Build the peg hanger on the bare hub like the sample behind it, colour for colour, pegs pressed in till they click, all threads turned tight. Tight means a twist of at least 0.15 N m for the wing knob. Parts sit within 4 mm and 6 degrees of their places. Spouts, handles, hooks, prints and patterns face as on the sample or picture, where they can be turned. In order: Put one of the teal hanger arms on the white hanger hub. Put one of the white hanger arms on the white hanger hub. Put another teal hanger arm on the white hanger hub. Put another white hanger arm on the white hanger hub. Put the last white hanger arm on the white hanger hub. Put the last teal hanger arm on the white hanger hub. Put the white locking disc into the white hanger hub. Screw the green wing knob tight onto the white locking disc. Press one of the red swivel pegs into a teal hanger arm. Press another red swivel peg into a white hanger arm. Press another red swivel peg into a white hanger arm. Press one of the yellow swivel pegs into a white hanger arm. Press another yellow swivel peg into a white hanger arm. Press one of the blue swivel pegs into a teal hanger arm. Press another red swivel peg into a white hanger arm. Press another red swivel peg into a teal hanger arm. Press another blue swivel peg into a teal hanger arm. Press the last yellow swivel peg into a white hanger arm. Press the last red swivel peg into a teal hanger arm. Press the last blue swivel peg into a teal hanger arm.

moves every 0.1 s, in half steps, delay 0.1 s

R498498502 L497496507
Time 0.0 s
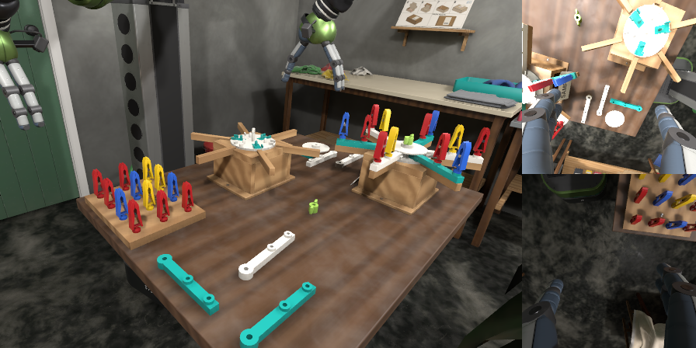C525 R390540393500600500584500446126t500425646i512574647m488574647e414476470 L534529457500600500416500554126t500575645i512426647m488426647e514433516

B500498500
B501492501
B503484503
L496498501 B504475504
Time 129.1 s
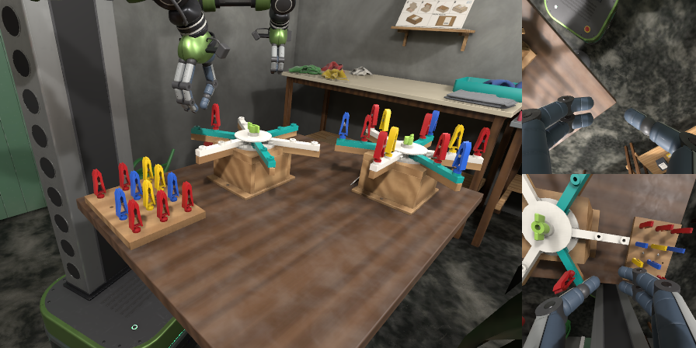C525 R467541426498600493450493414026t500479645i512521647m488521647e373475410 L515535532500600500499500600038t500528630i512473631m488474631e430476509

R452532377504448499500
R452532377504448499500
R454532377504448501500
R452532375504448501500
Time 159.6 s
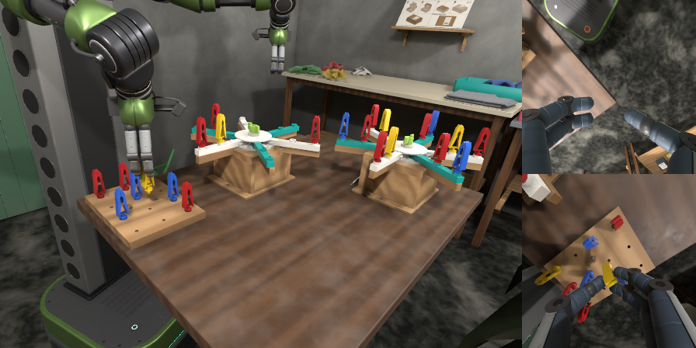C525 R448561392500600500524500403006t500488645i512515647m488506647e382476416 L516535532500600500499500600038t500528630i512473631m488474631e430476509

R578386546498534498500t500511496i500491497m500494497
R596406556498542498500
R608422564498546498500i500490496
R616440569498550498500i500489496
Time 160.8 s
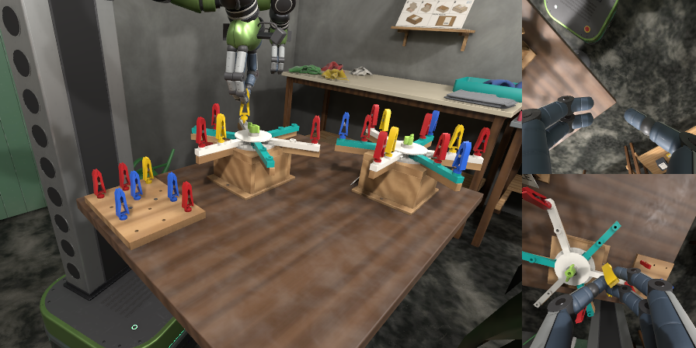C525 R496531419500600493455494411000t500492644i512514647m488502644e402475411 L516535532500600500499500600038t500528630i512473631m488474631e430475509

R620504570496550499500
R606532563496546499500
R587558552498538498500
R557568537500526498500
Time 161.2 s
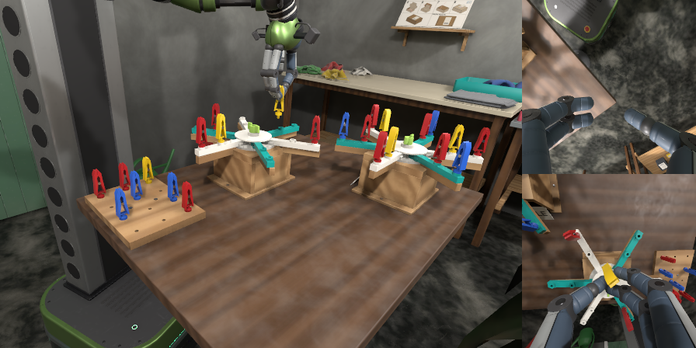C525 R515532430497600491433492427000t500492644i512514647m488502644e418472414 L516535533500600500499500600038t500528630i512473631m488474631e430475509

R531562520500516498500
R511544506
hold
hold
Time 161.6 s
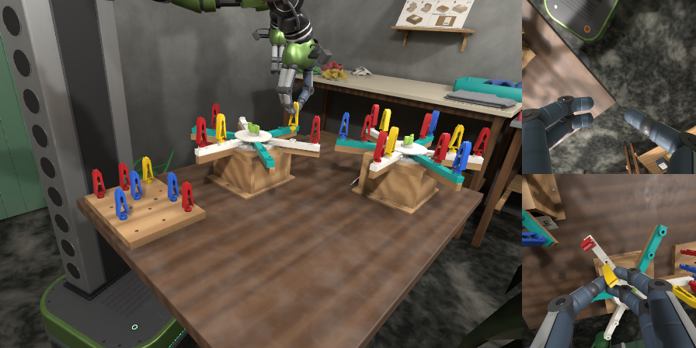C525 R522542435496600491424491435000t500492644i512514647m488502644e427469416 L516535533500600500499500600038t500528630i512473631m488474631e430475509

Rt500506498i500488496
hold
hold
R498504500494502499500
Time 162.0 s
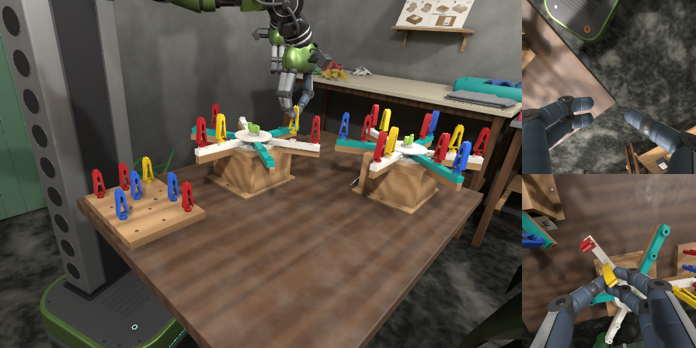C525 R523543435497600491424492436000t500491645i512514647m488501644e427468417 L516535533500600500499500600038t500528630i512473631m488474631e430475509

R500508502488502501500t500508497
R500512502486502501500
R500512502
R498514500
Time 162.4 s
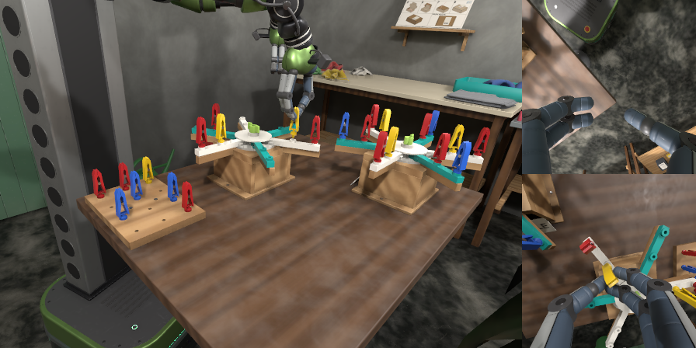C525 R523544435496599487424489437000t500492645i512514647m488501644e428468418 L516535533500600500499500600038t500528630i512473631m488474631e430475509

R498512500
hold
hold
hold
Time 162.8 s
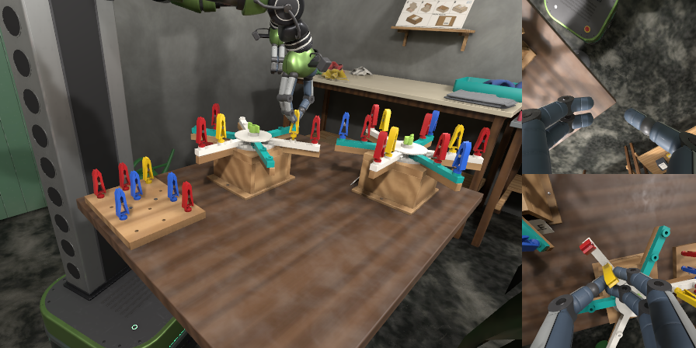C525 R523546435496599484423487437000t500492645i512514647m488501644e429467418 L516535533500600500499500600038t500528630i512473631m488474631e430475509

hold
R496506499t500517491i500480491m500490495
R496508499t500529481i500470484m500480488
R493512497t500534475i500465479m500476484
R493516497i500464478
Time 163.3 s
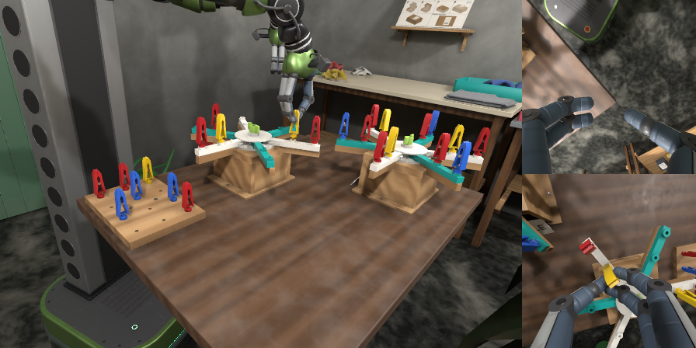C525 R523546435496599484423487437000t500494643i512514647m488498643e429467418 L516535533500600500499500600038t500528630i512473631m488474631e430475509

R491522498t500531478
R492526500t500530479i500463478
R492528500t500529480m500482487
R490528500
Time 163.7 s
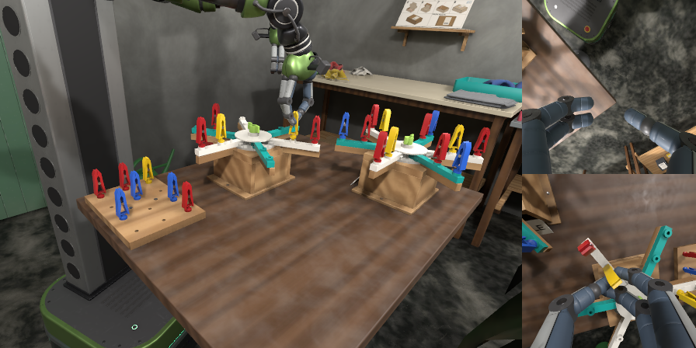C525 R523547435497599484423487437000t500496642i512515647m488495641e430467418 L515535533500600500499500600038t500528630i512473631m488474631e430475509

R489526498t500530477i500465481
hold
hold
hold
